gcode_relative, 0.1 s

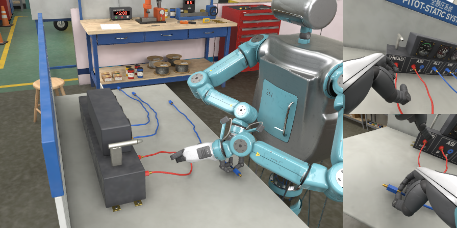R 343 84 11, -12 40 -91, 99 -3 -15, 0, tips 18 35 106, 19 55 107, 6 43 71. L 543 60 116, 15 -81 -57, -98 -18 0, 24, tips 17 -20 106, 16 -74 107, 6 -43 75. Base. Camera 905 888 710, -33 -84 -44, -93 35 2

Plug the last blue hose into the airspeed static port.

T1 G91 G1 X7.9 Y-20.0 Z0.0 A0.0 B0.6 C-1.6 S0.0
T2 G91 G1 X0.0 Y0.0 Z0.0 A0.0 B0.0 C0.0 S23.9
